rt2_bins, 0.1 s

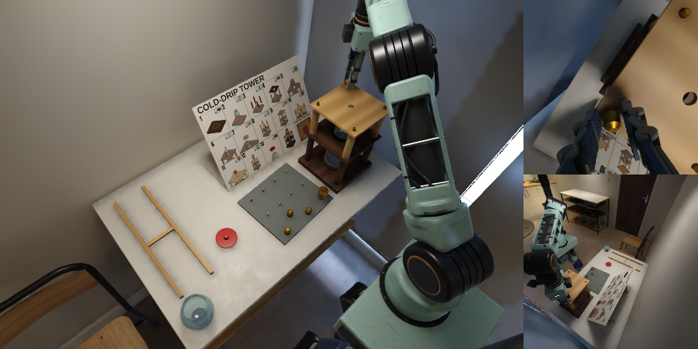R 520 -360 293, 1 0 -100, -75 66 -1, 27. Base. Camera 79 401 914, 45 -41 -80, -67 -75 1

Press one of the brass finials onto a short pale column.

0 128 128 133 128 128 128 204 128 128 128
